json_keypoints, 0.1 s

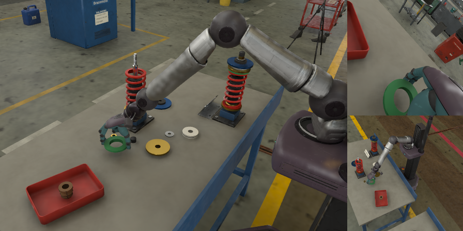R 679 217 787, 0 0 -100, 95 31 0, 82, tips 15 -3 124, 24 94 125, 7 95 125, -10 42 56, -22 42 51. Base. Camera 65 869 1502, 42 -72 -55, -84 -54 7
{"arm": {"points": [679.1, 216.4, 907.0, 630.2, 201.0, 787.1, 727.5, 232.3, 787.0], "thumb": [15.1, -2.9, 124.4], "index": [23.8, 93.9, 125.4], "middle": [6.5, 94.9, 125.2], "ring": [-9.7, 41.9, 55.8], "little": [-21.9, 41.6, 50.8]}, "base": [0.0, 0.0, 0.000]}

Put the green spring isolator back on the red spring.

{"arm": {"points": [679.1, 216.8, 975.1, 637.0, 203.5, 855.2, 720.2, 230.3, 854.9], "thumb": [16.0, 12.2, 125.6], "index": [22.9, 84.1, 126.1], "middle": [6.6, 88.0, 125.1], "ring": [-9.8, 42.1, 55.7], "little": [-21.4, 41.1, 51.6]}, "base": [-0.1, 0.1, 0.000]}
